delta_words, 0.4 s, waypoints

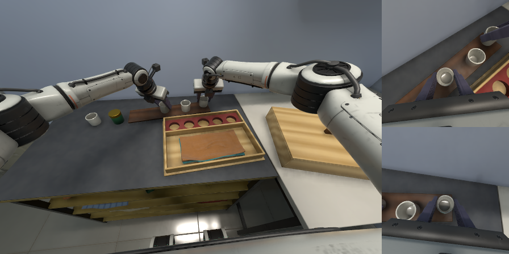R 71 422 592, -4 87 49, 100 0 9, 51. L -140 424 541, 18 87 46, 93 0 -36, 51. Base. Camera 472, 0 74 67, 100 0 0

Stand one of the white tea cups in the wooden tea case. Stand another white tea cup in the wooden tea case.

R right 16 up 47 near 14 tipaway 0 close 6 L right 16 up 46 near 13 close 6
